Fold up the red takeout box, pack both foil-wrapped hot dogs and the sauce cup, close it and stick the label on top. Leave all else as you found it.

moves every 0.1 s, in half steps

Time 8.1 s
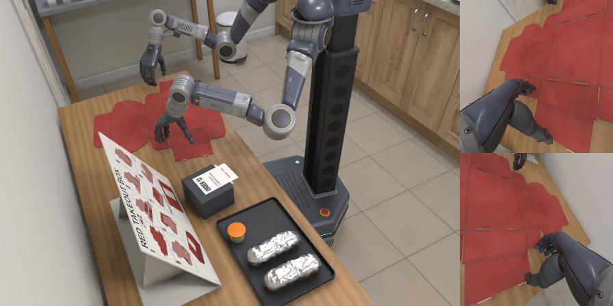C543 R413719604506600507456509411053t515515624i520583626m504583625r488582622l473584609e484702635 L443720508518598489584479450096t515512623i521395624m504394625r487393622l472397603e526683476

R492492484471480507500t502526494i500485498m500490498l500499500 L499496582503508501500e471498515
R490492485471480507500t500498500i501499500m500499500 L499500560506522504500
R490494485473480508500 L502508546509530507500
R489492483473480508500 L502508540509532507500
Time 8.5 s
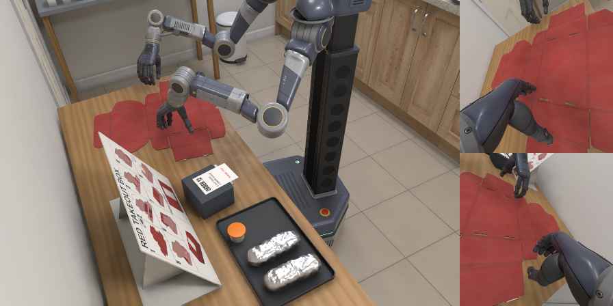C543 R410718600502599486471487405043t516521624i521577625m504579625r488581622l473583609e483702636 L442720523513599490577484438096t515512623i521396625m504394625r488393622l472397603e522684478

R492492484471480509500i500503500 L500506540509534507500
R492494486471480509500 L500506540509534507500
R491496486473480508500 L501506542509532507500
R489494487473480508500 L501506542509532507500
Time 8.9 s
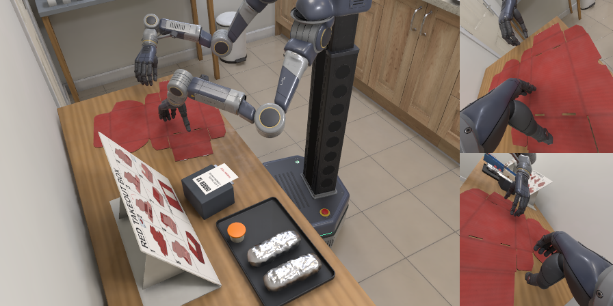C543 R408716595499594466487466407052t515514624i521580625m504580625r488581622l473583609e480699636 L441722532506600494559492420096t515512623i521396625m504394625r488393622l472397603e520686481

R489496487471480507500 L500510540509534507500
R489498487472480506500 L500516540509534507500e484502515
R494506485479484506500 L501526532507526506500
R503522484 L502538516503512503500
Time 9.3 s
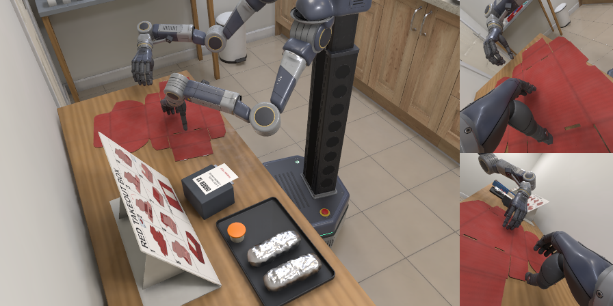C543 R405716592501585448502448415052t515514624i521580625m504580625r488581622l473583609e475694636 L441726540500600499538499408096t515512623i521396625m504394625r488393622l472397603e517687485

R506526487 L503536507501504502500
R506514493 L504522500
L504520500497500497500
R498502501
